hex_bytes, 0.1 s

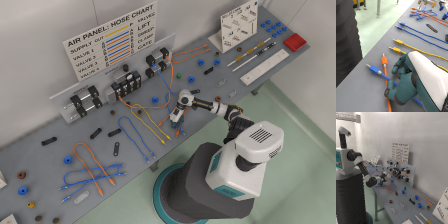R 234 1430 579, 26 92 -29, -74 0 -67, 8, tips 18 31 106, 18 64 108, 6 43 74, -10 41 66, -22 39 60. Base. Camera 2301, 10 90 43, 99 -11 0

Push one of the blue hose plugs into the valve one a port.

7F3804837800800800EB1800800800800800800800800800800800800800800800800800800
